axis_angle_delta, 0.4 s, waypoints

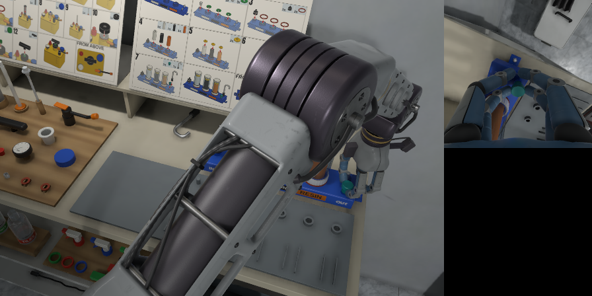R 913 -285 62, 0 0 -100, -90 -43 0, 3, tips 18 -11 144, 18 8 143, -18 18 146, -18 -19 146. Camera 287 -162 748, 66 21 -72, 32 -95 2

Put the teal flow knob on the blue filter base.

position: 0.0 0.0 0.0; gripper: 2.1; thumb: 0.0 -1.0 0.3; index: 0.0 1.3 0.4; middle: 0.0 0.2 0.0; ring: 0.0 -0.1 0.0
